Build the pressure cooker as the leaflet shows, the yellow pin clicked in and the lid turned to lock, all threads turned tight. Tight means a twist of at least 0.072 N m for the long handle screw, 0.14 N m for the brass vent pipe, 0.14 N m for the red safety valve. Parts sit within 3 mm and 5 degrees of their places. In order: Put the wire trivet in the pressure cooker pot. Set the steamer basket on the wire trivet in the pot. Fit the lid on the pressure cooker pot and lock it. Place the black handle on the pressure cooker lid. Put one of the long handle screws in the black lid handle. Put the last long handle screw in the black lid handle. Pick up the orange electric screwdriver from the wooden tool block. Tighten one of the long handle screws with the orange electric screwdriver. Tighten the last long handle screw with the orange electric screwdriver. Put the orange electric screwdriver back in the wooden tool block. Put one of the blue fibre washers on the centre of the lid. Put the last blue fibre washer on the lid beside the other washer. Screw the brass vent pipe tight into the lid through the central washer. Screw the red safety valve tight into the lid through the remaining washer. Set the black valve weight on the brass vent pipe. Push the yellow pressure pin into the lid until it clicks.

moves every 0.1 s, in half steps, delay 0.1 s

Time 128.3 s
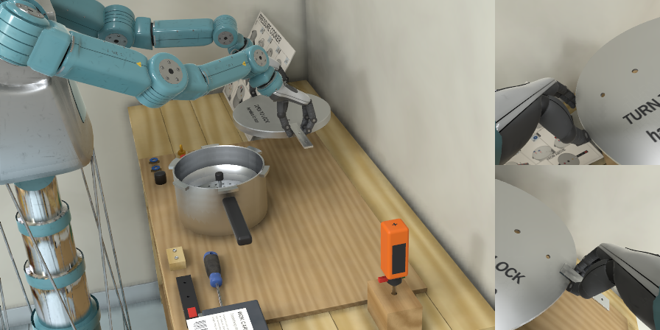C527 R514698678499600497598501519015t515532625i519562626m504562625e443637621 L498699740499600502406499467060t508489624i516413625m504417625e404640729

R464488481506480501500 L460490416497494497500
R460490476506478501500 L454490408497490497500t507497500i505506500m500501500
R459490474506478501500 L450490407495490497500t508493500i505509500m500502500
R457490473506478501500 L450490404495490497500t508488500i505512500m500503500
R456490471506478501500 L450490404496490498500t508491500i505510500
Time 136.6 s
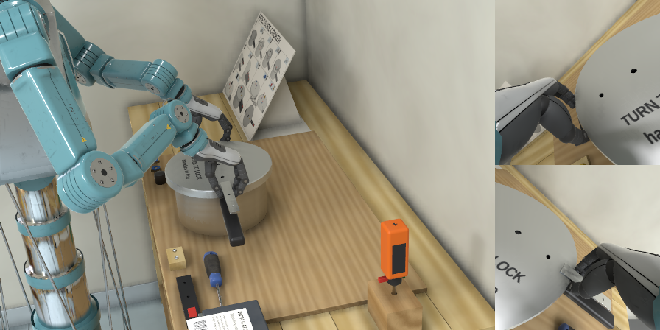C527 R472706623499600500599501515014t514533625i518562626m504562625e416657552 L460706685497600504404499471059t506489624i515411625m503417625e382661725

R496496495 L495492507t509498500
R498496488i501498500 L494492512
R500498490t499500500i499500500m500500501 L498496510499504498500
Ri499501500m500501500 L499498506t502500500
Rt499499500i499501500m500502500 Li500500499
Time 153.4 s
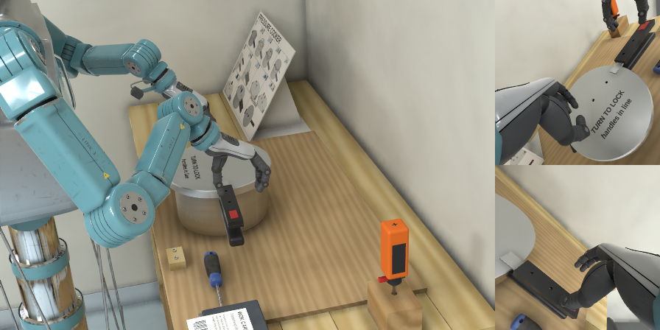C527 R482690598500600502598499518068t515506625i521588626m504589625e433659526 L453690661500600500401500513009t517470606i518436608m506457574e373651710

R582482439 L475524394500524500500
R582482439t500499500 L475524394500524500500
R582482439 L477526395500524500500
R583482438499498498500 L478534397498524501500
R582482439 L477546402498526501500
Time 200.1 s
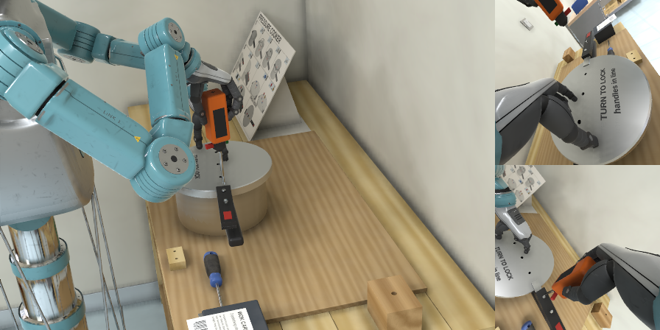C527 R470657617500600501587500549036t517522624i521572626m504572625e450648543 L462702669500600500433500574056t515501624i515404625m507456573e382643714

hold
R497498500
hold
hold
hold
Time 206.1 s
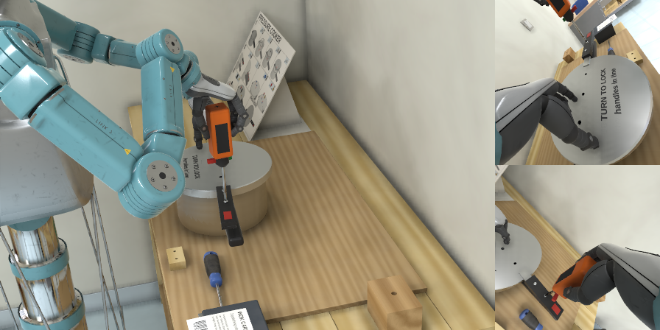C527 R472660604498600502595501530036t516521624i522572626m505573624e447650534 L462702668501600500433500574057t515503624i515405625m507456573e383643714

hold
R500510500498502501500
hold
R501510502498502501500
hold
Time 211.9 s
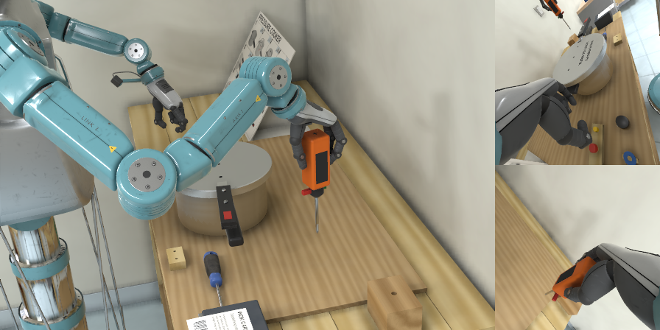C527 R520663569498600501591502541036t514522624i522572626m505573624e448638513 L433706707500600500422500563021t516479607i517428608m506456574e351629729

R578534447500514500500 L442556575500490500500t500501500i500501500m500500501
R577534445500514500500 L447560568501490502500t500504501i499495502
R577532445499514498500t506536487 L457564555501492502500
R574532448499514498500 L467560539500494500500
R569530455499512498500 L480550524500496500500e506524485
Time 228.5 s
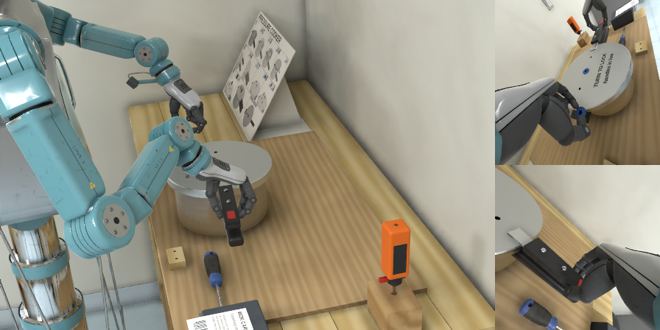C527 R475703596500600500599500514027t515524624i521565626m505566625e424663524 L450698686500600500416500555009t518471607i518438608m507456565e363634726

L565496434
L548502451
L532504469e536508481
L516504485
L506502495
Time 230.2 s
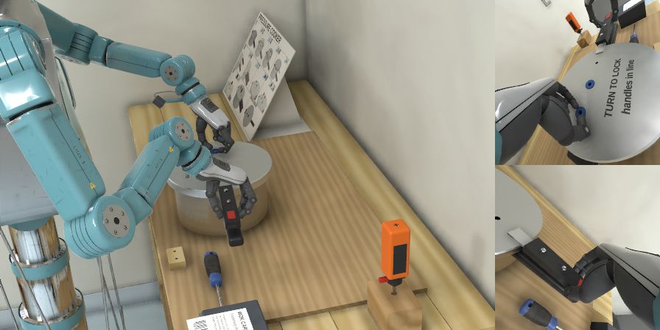C527 R475703596500600500599500515027t515524624i521565626m505566625e424663524 L465706672500600500416500555009t518471607i518437608m507456565e381644714

Lt501502500
Lt501503500i500498500
Lt499506500i499493500m500501504
Lt499504500m500500506
Lm500500506
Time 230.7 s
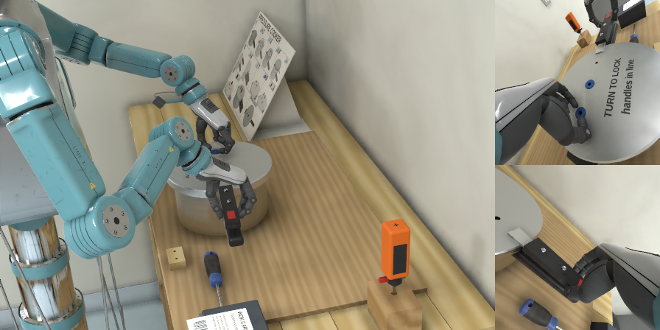C527 R475703596500600500599500515027t515524624i521565626m505566625e424663524 L465706672500600500416500555015t518475607i518433608m507456567e381644714

Lm500500505
Lt500500499m500500504
hold
hold
L498486501500498500500
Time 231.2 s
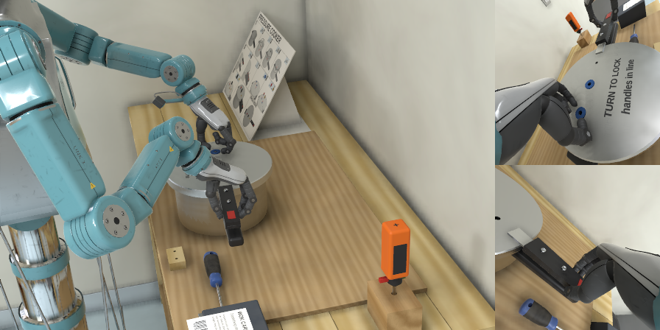C527 R475703596500600500599500515027t515524624i521565626m505566625e424663524 L465706672500600500416500555018t517476606i517430608m506456574e381644714

L498472504500496500500
L494468515500490500500
L489472524500482500500
L480484542500474500500
L473496555500468500500
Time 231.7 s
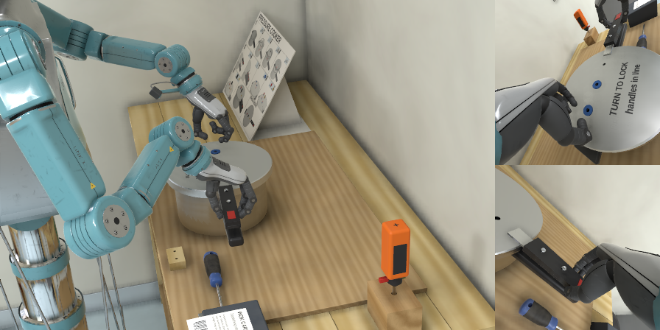C527 R475703596500600500599500515027t515524624i521565626m505566625e424663524 L463700676500600500411500546018t517476606i517430608m506456574e378642717

L468500565500464500500
L468500565500464500500
L468500565500464500500
L469502566500466500500
L469510564500466500500
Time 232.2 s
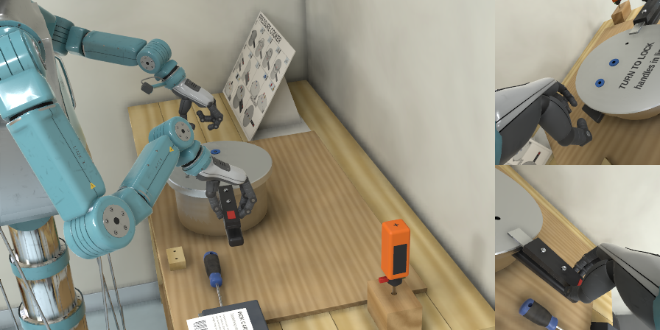C527 R475703596500600500599500515027t515524624i521565626m505566625e424663524 L455700693500600500401500515018t517476606i517430608m506456574e365640722

L471518560500464500500
L471528557501464502500
Rt502521494 L473536558501464502500
L473540555500464500500
L474542554500464500500
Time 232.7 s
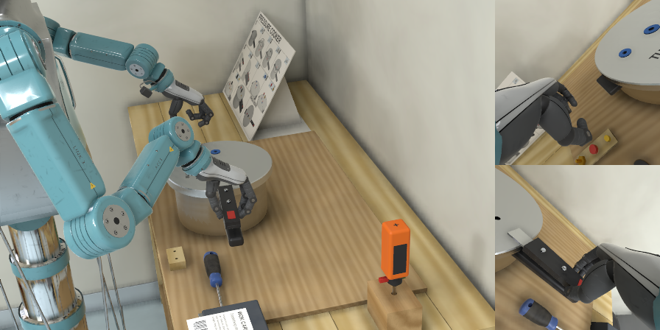C527 R475703596500600500599500515027t515524624i521565626m505566625e424663524 L447706709500600499402500482018t517476606i517430608m506456574e355639723

L474542554502466499500
L473540555502466499500
L473540555501464502500e488512492
L473540553501464502500
L475538549500468500500
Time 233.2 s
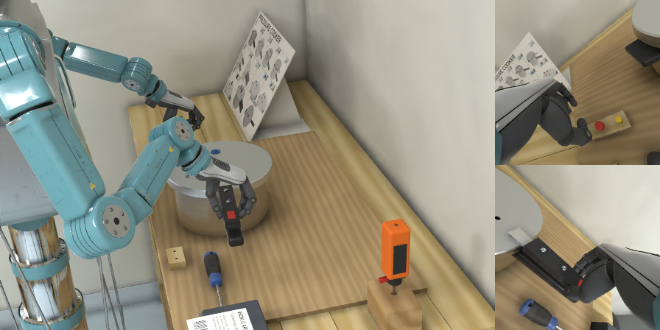C527 R475703596500600500599500515027t516524624i521566626m505566625e424663524 L440717724500600500413500451018t517476606i517430608m506456574e350643720

L477532545500472500500
L485524535502478499500
L489518522500484500500
L494508512500492500500
hold
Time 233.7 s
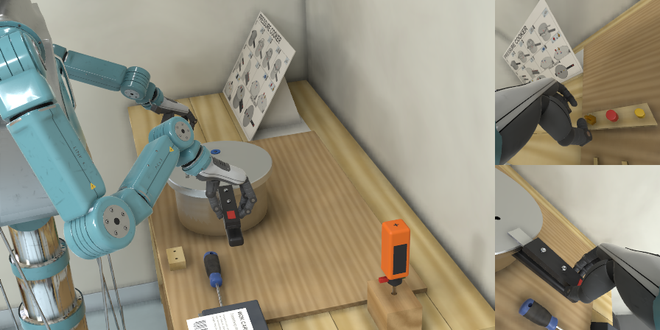C527 R475703596500600500599500515027t516524624i521566626m505566625e424663524 L435724733500600499425500434018t517476606i517430608m506456574e349647718

hold
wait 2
L500518500
L500536500501498502500
L502546499
L502542499
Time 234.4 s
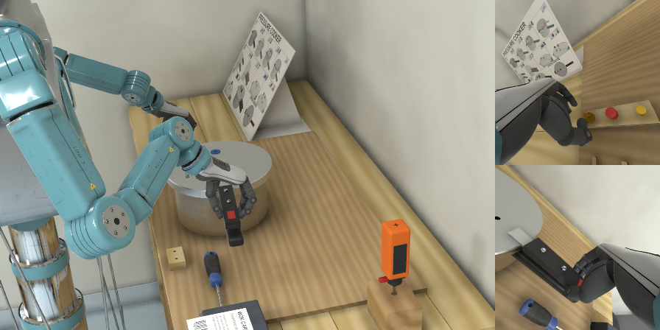C527 R475703596500600500599500515027t516524624i521566626m505566625e424663524 L435728733500600500425500434018t517476606i517430608m506456574e350649716

L500534500
L500524500
L498516501
L500512500
L500508500
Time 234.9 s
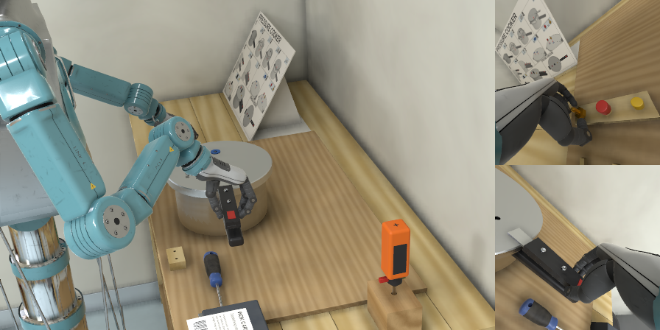C527 R475703596500600500599500515027t516524624i521566626m505566625e424663524 L435736733500600500426500433018t517476606i517430608m506456574e353653712

hold
hold
Lt500497500i500503499
Lt500495501i500505500
hold
Lt500497500i500505500
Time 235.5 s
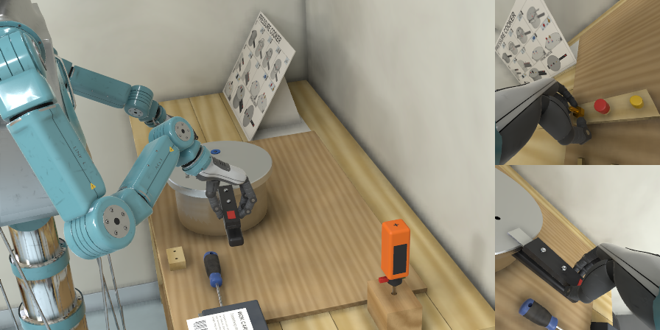C527 R475703596500600500599500515027t516524624i521566626m505566625e424663524 L435737733500600500426500433013t517473607i517433608m507456574e353653712

Lt500498500i501505500
Li501505500
Lt500498500i500505500
Li500501500
Lt500499499i500502499
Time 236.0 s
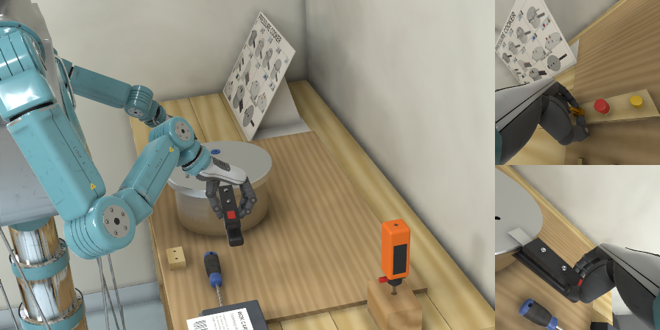C527 R475703596500600500599500515027t516524624i521566626m505566625e424663524 L435737733500600500426500433008t517471607i518439608m507456574e353653712

Lt501496497i501504497m500500497
Lt501494497i502507496
L500492500i501506497m500500497
L500482500t500494498i501508497m500500497
L500478500m500500497
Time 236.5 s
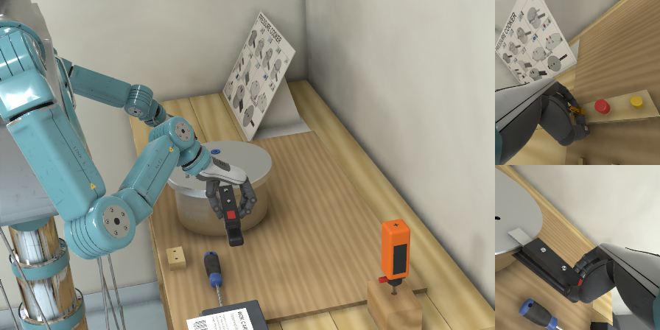C527 R475703596500600500599500515027t516524624i521566626m505566625e424663524 L435736733500600500426500433006t518469606i518439608m507456571e353653712

L502478499499498498500t500494497m500500497
L502470496499496498500i502508496m500500497
L502458493500494500500
L507440484500488500500m500500497e493482513
L512426470500482500500
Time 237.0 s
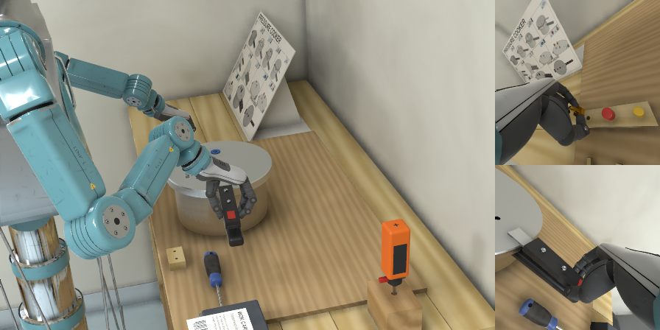C527 R475703596500600500599500515027t516524624i521566626m505566625e424663524 L436727732500600500428500430006t518469607i519439609m507456567e350650714

L521426447500480500500m500500497
L529434425501480502500
L534438415501480502500
L536440414500480500500
L535442413498478501500e561530464
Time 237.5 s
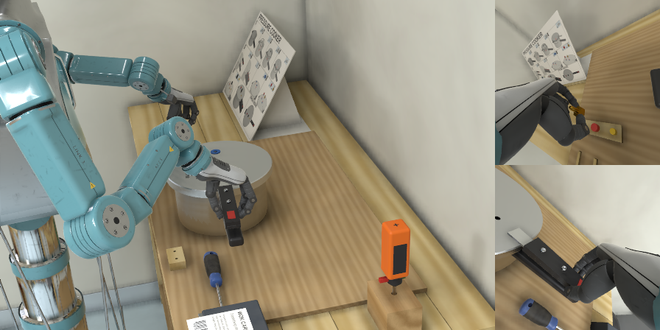C527 R475703596500600500599500515027t516524624i521566626m505566625e424663524 L442709715500600500442500419006t518469607i519439609m507456563e355653712

L533444411498478501500
L537452409500478500500
L538466404500480500500
L539484402501480502500
L539496399500478503500
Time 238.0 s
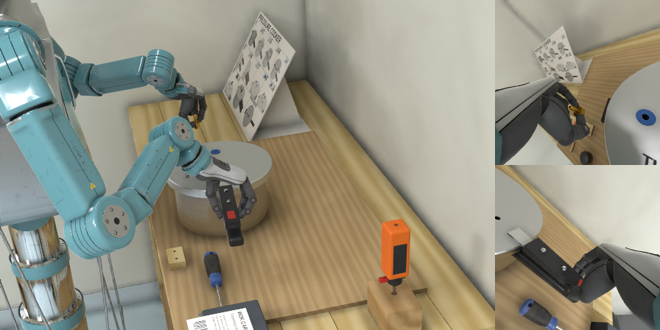C527 R475703596500600500599500515027t516524624i521566626m505566625e424663524 L452697691501600500459500409006t518469607i519439609m507456563e373661698

L540500398500478500500e574506414
L540502398500480500500e568498416
L537502403500482500500e561492417
L533502414500484500500
L527504435500488500500
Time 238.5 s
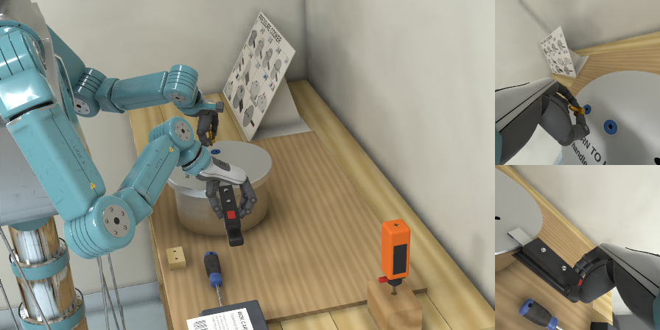C527 R475703596500600500599500515027t516524624i521566626m505566625e424663524 L462697664500600500477500403006t518469607i519439609m507456563e391662675

L517506458500492500500e528488467
L508504478499496498500e516490492
Le507494502
hold
hold
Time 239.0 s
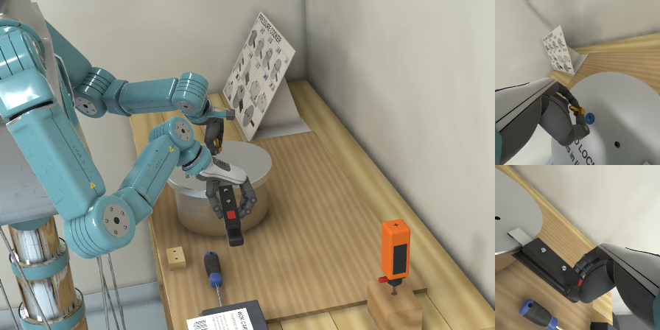C527 R475703596500600500599500515027t516524624i521566626m505566625e424663524 L466697656500600500482500402006t518469607i519439609m507456563e398659667

hold
L499514498
L497526500
L497526500
L500518500
L500512500
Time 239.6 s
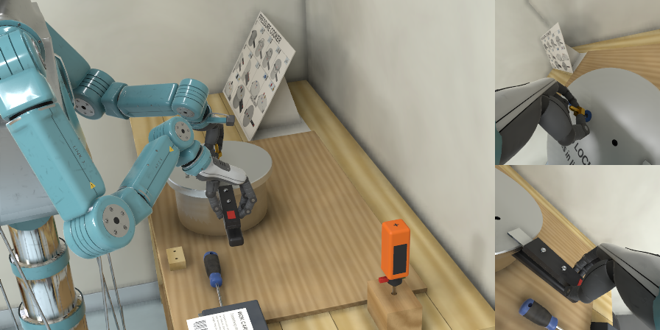C527 R475703596500600500599500515027t516524624i521566626m505566625e424663524 L465702656500600500482500402006t518469607i519439609m507456563e397660667

L500510500
L500508500
L499508498
L499508498
L500506500
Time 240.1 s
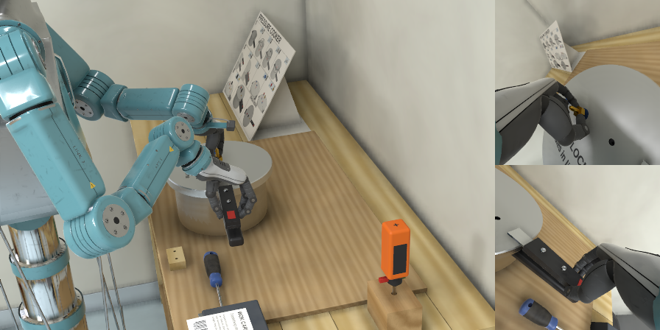C527 R475703596500600500599500515027t516524624i521566626m505566625e424663524 L465704656500600500482500402006t518469607i519439609m507456563e396660666

hold
hold
L501502502500522500500
L501502502500550500500
L503502503500576500500e469506576
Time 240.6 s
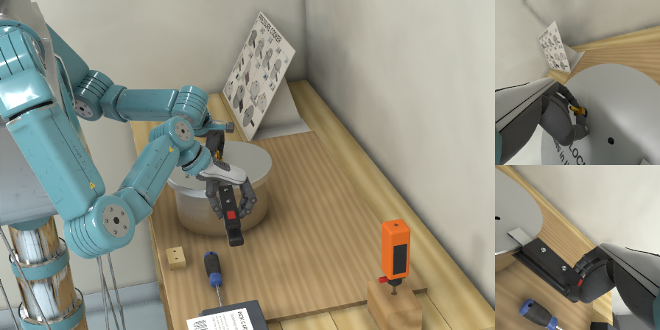C527 R475703596500600500599500515027t516524624i521566626m505566625e424663524 L465705656500600500477500403006t518469607i519439608m507456563e395661667

L503502503500594500500
L504502502500604500500
L503502500498608501500
L503502500498610501500e477460601
Rt503520495i499485495m500496499 L503502497500610500500
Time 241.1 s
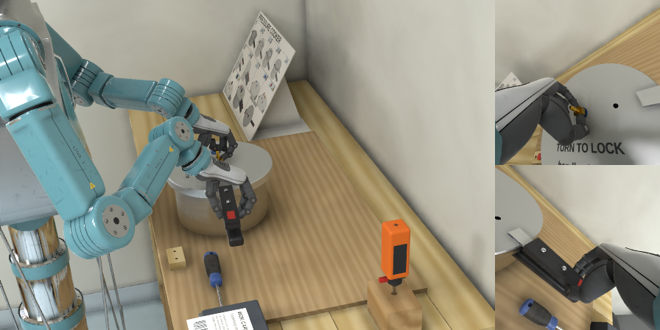C527 R475703596500600500599500515027t516524624i521566626m505566625e424663524 L466705657500600500412500452006t518469607i519439608m507456563e386659690

L503502497500608500500
L502502496498606501500t500495498i501509495m500499499
L500502497498598501500
L500502497498588501500
L500502497500584500500
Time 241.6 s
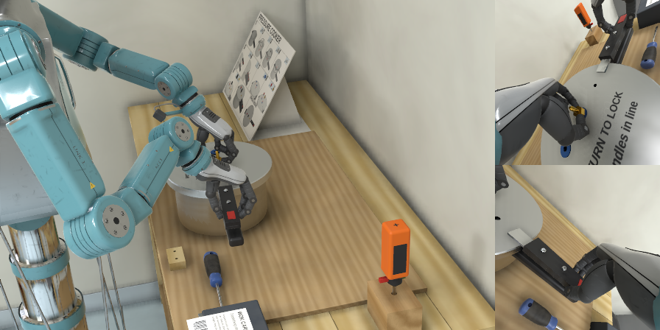C527 R475703596500600500599500515027t515524624i521565626m504566625e424663524 L467705656500600500411500546006t518469607i518439608m507455563e388644709

L500502497500582500500e549460497
L500502497500582500500
L500502497500588500500
L499502496498596501500i501508496
L499502496498584501500t500498499i501503498
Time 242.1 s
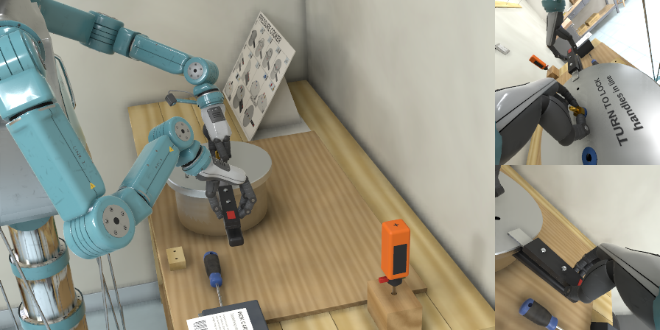C527 R475703596500600500599500515027t516524624i521565626m505566625e424663524 L467705656500600501467499595007t518469607i518439608m507455562e400636707

L498500494498564501500t500501500i500499500
L497498497500526500500
L499498498500488500500t500502500i500498500
L497498500501462502500t500503500i500497500
L498498501501448502500t499505501i499496500e464502542
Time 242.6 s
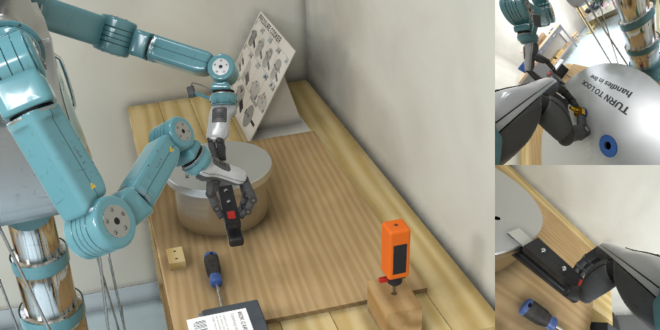C527 R475703596500600500599500515027t516524624i521565626m505566625e424663524 L467705655501600500506500600009t519470607i518438608m507455562e408636699

L500500503500432500500t499505501
L500502503500418500500t499501500i499497500m500501503
L500500503500414500500m500502507
L498500501498416501500t500498499m500502508e457510527
L497500500497418500500m500501507
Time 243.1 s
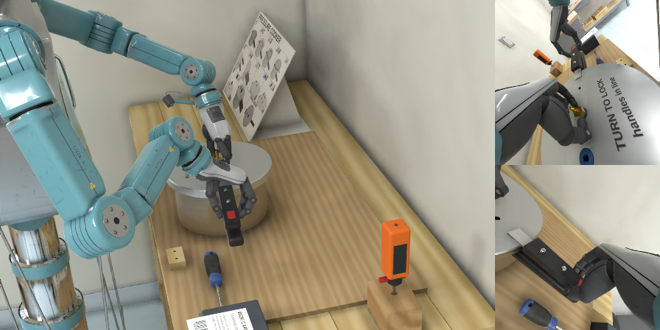C527 R475703596500600500599500515027t516524624i521565626m505566625e424663524 L467705656500600501445499584015t518474607i517433608m507456565e397636710

L498500501499416498500m500499505
L500500503500412500500m500500503
L500500503500404500500m499499503
L500500503502398499500m500500501
L500500503502394499500
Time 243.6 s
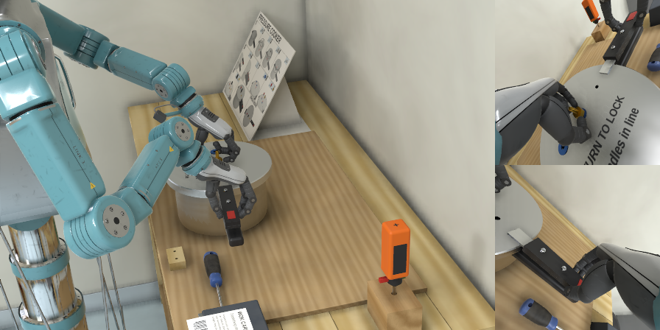C527 R475703596500600500599500515027t516524624i521565626m505566625e424663524 L466705656499600499402499520014t518473607i517433608m506457573e387647708

L498500501502394499500
L496500501501394502500e525540410
L496502501501396502500t499498500i500502500
L497502500501398502500t499499499i500501499
Rt502520494 L496502498503402503500t500497499i501504499m500500499
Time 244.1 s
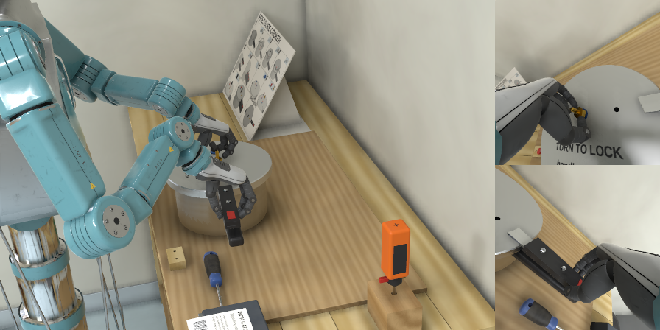C527 R475703596500600500599500515027t516524624i521565626m505566625e424663524 L466705657501600499427500432013t518473607i517433608m507457574e390659687

L495502497503420503500t501494498i501505498m500500497
L497500497503442503500t501493497i501507497e531490446
L499500498501484502500t501494498m500500497
L501500502501530502500t501494498i501504498m500500497
L501502504500568500500i501504499m500500497
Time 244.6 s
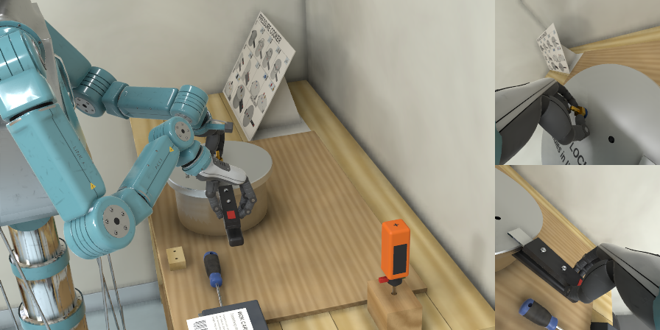C527 R475703596500600500599500515027t516524624i521566626m505566625e424663524 L465705656500600500476500403007t517469605i518438606m507457571e397660670

L503502503500592500500t501494498i501505499m500500497
L503502503501604502500m500500497e464484601
L504502502501608502500t501495498i500504498m500500497
L504504502498610501500t501496499i500503499m500500497
L504504499498610501500t501498499i500502499e483452591
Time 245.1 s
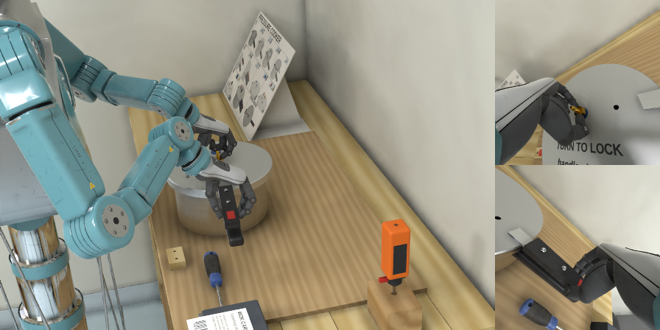C527 R475703596500600500599500515027t516524624i521566626m505566625e424663524 L466705656500600501414501449006t517468606i518438607m507457566e388658691

L503504497498610501500m500499498
L502504496498610501500t500499500i500501500m500499500
L502504496498600501500
L500502497500588500500m500500502
L502502499500580500500
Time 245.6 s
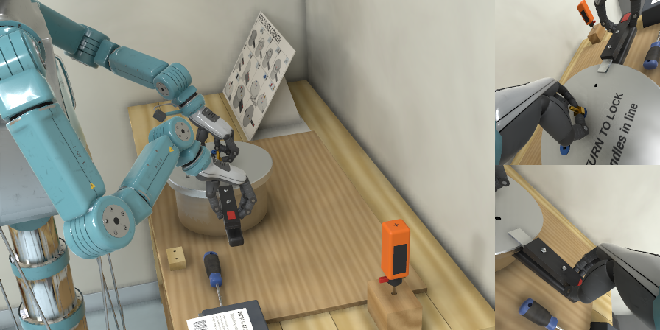C527 R475703596500600500599500515027t515524624i521566626m504566625e424663524 L467705656499600500409499542007t517468606i518437607m507456564e389643710

L502502499498580501500
L500500497498580501500m500500501
L500500497499584498500
L501500494499592498500m500500501
L499500493498590501500t500499500i500501500
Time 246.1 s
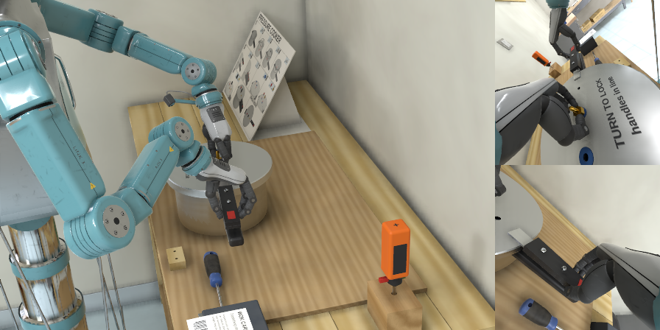C527 R475703596500600500599500515027t515524624i521566626m504566625e424663524 L467705656500600501461499592007t517469606i518437607m507456566e399635708

L498500494498572501500t500499500i500501500m500500499
L499500496500548500500t500501500i500499500m500500499
Rt501520495m500495498 L497500497502524499500t500501500i500498500
Lt500502500i500497500
Lt500502500
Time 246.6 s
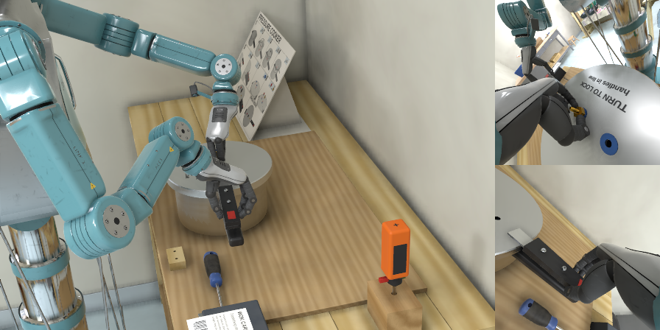C527 R475703596500600500599500515027t515524624i521566626m504566625e424663524 L467705655500600500515500599009t518470607i518436607m507456566e410635696

Lt500503500
L502500499500488500500
L501500502500466500500
L501502504500442500500t499500500e461502550
L499502506500420500500i500499500m500500502
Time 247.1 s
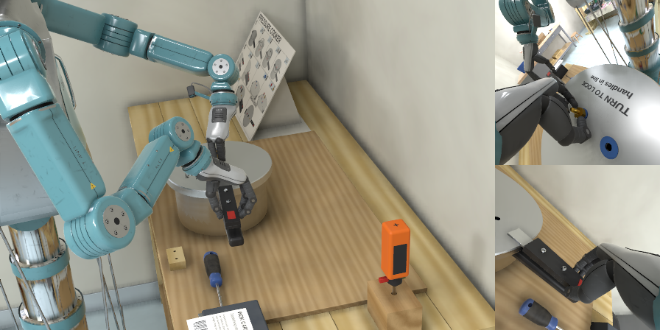C527 R475703596500600500599500515027t515524624i521565625m504566625e424663524 L467705655500600500505500600013t518473607i518434608m507456566e408635699

L501500504500408500500m500501505
L498500501500412500500m500500506e450504543
L497500500497418500500m500500506e449522523
L498498501497418500500
L500500503500418500500
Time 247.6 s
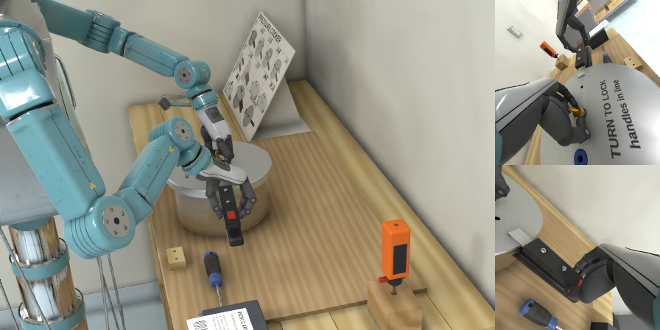C527 R475703596500600500599500515027t515524624i521565625m504566625e424663524 L467705656500600500435499576013t517473607i518433608m507456571e395637711

L500500503500416500500
L501500502502406499500m500500501
L500500503502396499500t501500500
L500500503502390499500
L497500503502390499500
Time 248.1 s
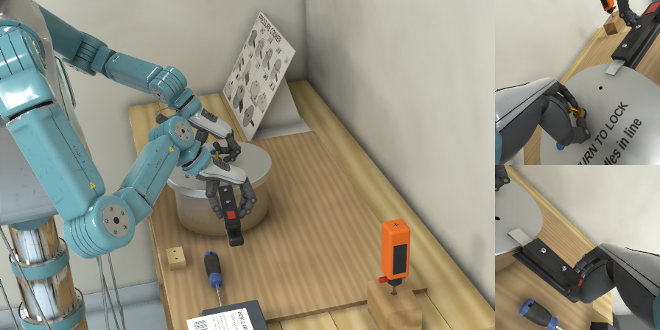C527 R475703596500600500599500515027t515524624i521565625m504566625e424663524 L466705656499600500400499504013t517473607i518433608m507456574e386650705

L496500501502390499500
L497502500501392502500t500497500i500503500
L496502498501396502500t500498499i500501499e540518398
L496502498501402502500t500496499i500503499m500500498
L497500497501418502500t501494498i501505498m500500497
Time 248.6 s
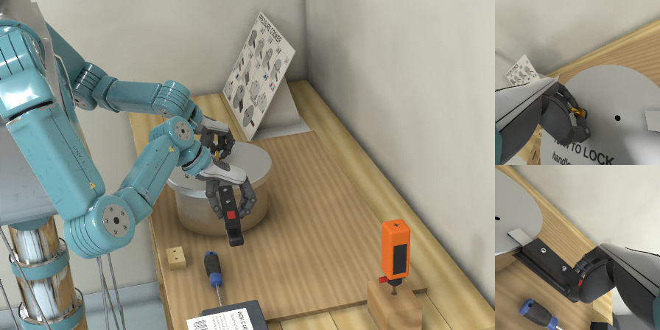C527 R475703596500600500599500515027t515524624i521565625m504566625e424663524 L466705656501600499441499419011t517472607i518435608m507456574e391661680

L497500497503444503500t501493497i501506498m500500497
L500500500503492503500t501493497i501505498m500500497
L501500502501538502500i500504499m500500497
L503500503500574500500t501494498m500500497e472502574
L504500502500596500500m500500497
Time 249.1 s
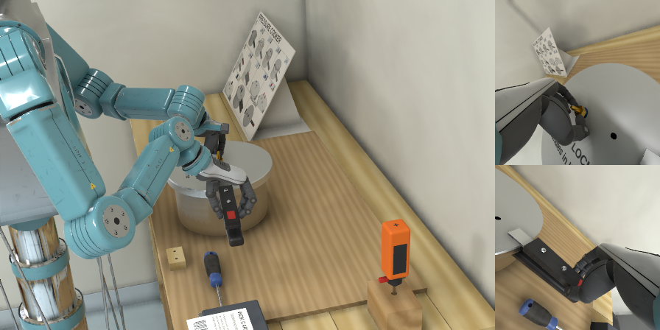C527 R475703596500600500599500515027t515524624i521565625m504566625e424663524 L465705656500600500466500406007t517469606i518438606m507456570e394661671

L504502502501606502500i501505498m500500497
L506502501501608502500i501504498m500500497e470472602
L504502499498610501500t501496498i501503498m500500497
L503502497498610501500i500503499m500500497
L503502495498610501500t500497499m500499498
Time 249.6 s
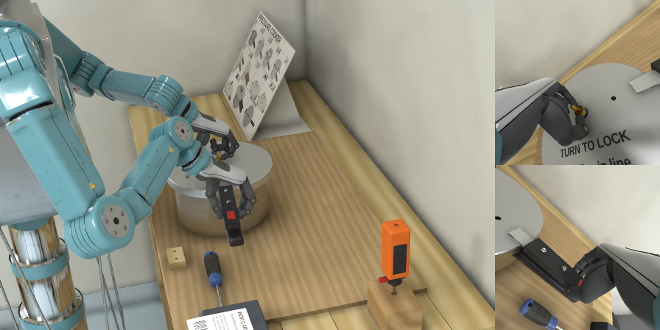C527 R475703596500600500599500514027t515524624i521565625m504566625e424663524 L466705657500600500405500470007t517469606i518437607m507456565e386656697

L502502493498608501500e522430565
L501502494498598501500m500499499
L500502497500588500500i501504498
Rt503520495 L500502497500584500500
L500502497498580501500t501498499
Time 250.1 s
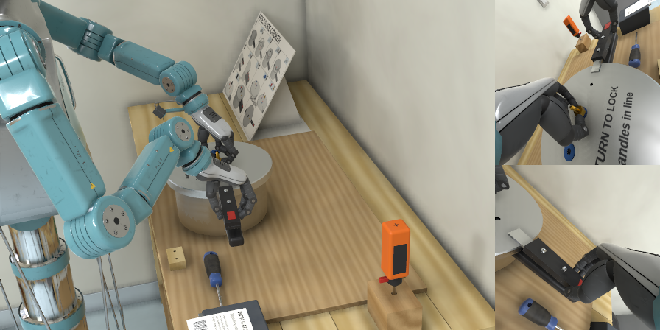C527 R475703595500600500599500514027t515524624i521565625m504566625e424663524 L467705656500600500419500559008t517469606i518437607m507455563e391640712

L500500497498580501500t501497499
L499500496500586500500
L498500494500594500500t501496499i501505499
L498500494499586498500t500498499i500502499
L498500494499566498500t500501500i500499500
